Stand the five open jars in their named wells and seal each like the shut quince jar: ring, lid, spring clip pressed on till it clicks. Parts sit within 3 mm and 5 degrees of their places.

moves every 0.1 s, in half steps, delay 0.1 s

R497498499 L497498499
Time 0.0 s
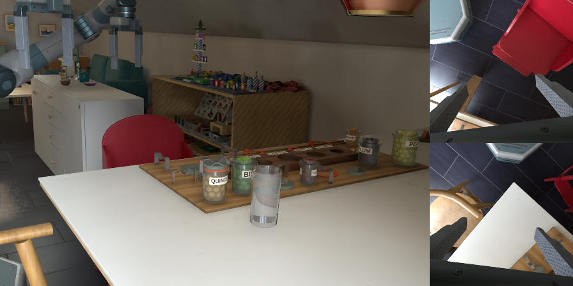C514 R398530537500600500545500589128e321480504 L421541674500600500545500589128e368507732

B500501503
B501505510
B503511521
B504517532
B504522541
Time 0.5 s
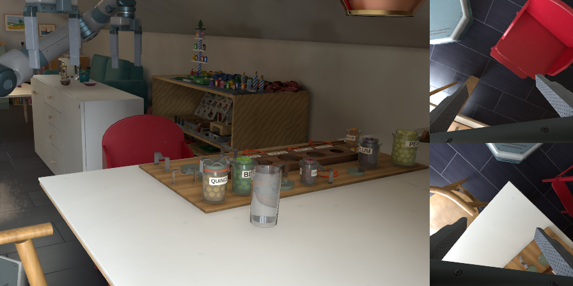C514 R404530548500600500539500592128e330480511 L419541685500600500539500592128e364507741

B505527550
B506531558
B506535565
B506537570
B506540575
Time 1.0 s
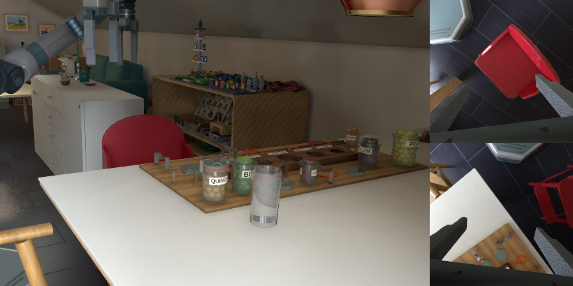C514 R426530601500600500515500599128e359480543 L406541739500600500515500599128e342507774

B506541579
L496496498 B506542580
B507542580
B507542579
B506540576
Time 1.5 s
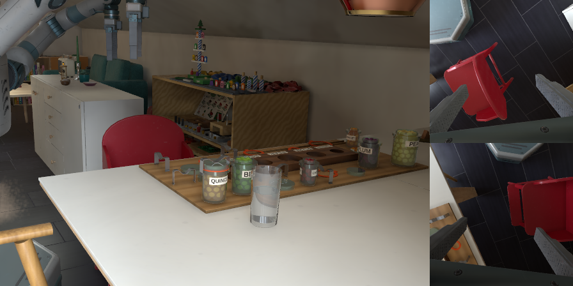C514 R433530662500600500488500599128e387480593 L377541789500600500488500599128e301507809

B506538572
B506535567
B506531560
B505527552
B504523543
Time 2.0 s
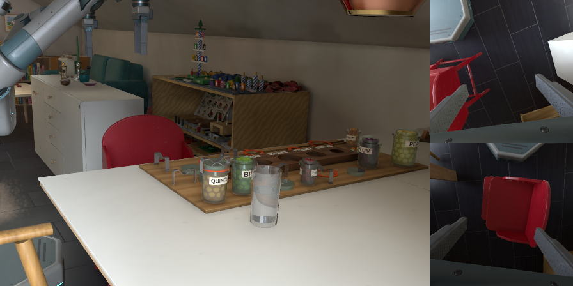C514 R426530717500600500465500594128e397480637 L341541826500600499465500594128e263507827

B503518534
B503512524
B502506513
hold
hold
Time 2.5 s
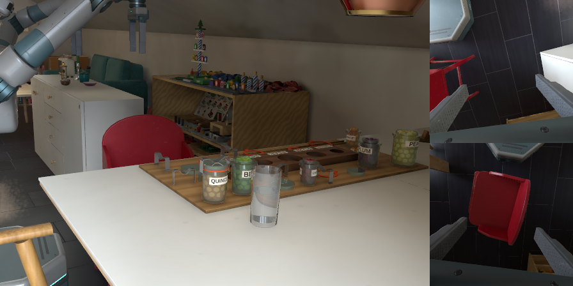C514 R421530733500600500458500591128e399480652 L328541836500600500457500591128e250506831

hold
hold
hold
hold
hold
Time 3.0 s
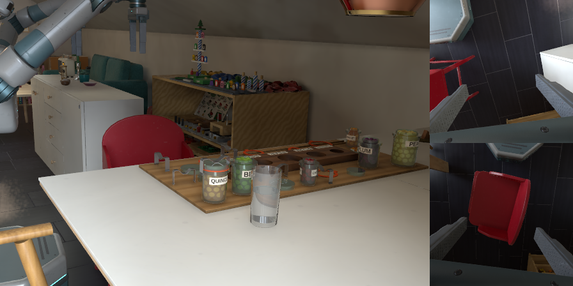C514 R421530733500600500458500591128e399480652 L328541836500600500458500591128e250507831

hold
R497510478500494500472 L507510478500508500472e509510506
R492526457500488500500 L512520465502514499500e515518511
R489544425500480500500 L513518466502514499500
R487558400500472500500 L509510474500510500500
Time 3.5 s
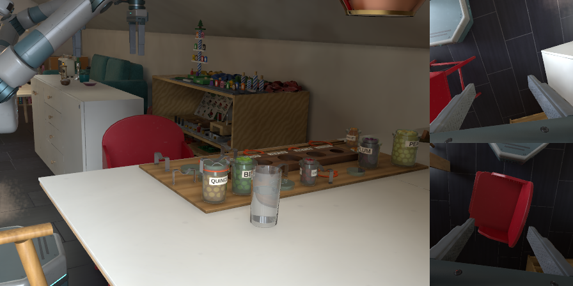C514 R420534727500600500452500588100e401480645 L330544832500600500463500593100e251509832

R483570380501466502500e538524372 L518522456500518500500e520514511
R481578370501464502500e535534364 L532544427500532500500
R480582366501462502500e529542363 L544564399500546500500
R480584366500462500500e524552366 L549572384500552500500
R480584366500462500500e518558371 L551574377500554500500
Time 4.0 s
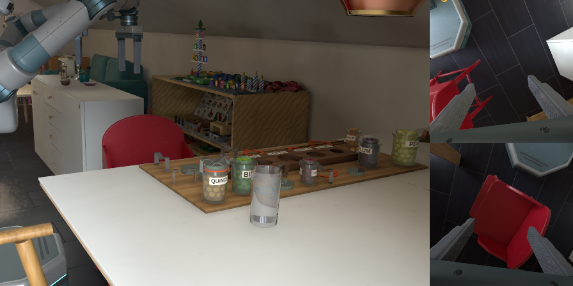C514 R416551699500600501430500571100e408488614 L337554816500600501487499599100e257509833

R478582367498462501500e512564373 L553576376499556498500
R478582367498462501500e506570375 L554578375497556499500
R480582366498462501500e498576375 L554578375497556499500
R480584366498462501500e490580373 L554578375497554499500
R480584366498462501500e481586374 L553578376499554498500
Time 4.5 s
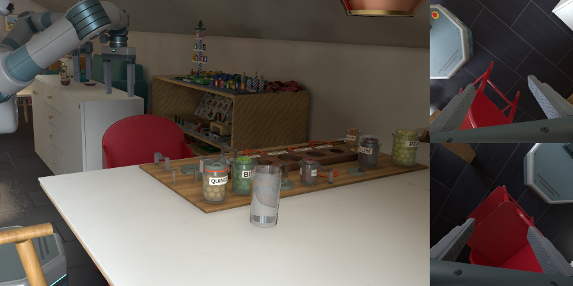C514 R412572667500600501411500545100e408503585 L350573786499600501533499594100e276503831

R480588373498464501500e475590379 L550582383499552498500
R481594384498468501500e471592391 L545592393497548499500
R485610415498476501500e481588420 L534608423497536499500
R490628446498484501500e495580450 L522628451497522499500
R495642475e510568483 L510642479499510498500
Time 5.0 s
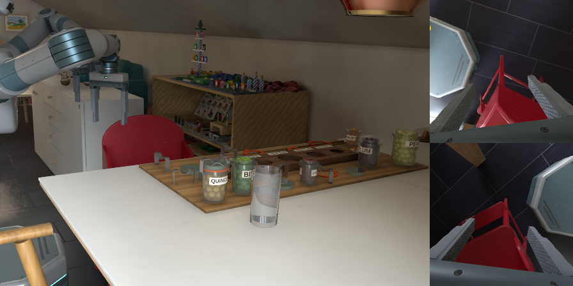C514 R409594647500600500404499527100e404523563 L358593769499600501558500582100e302503827

R496650491e520562501 L503650493
R496654498e527564511 L500652500
R497654502503500498500e525568507 L499654498497500495500
R497654507520500494500e500582483 L502654496489502484500
R501654512538498488500e468598447 L505652494478502469500
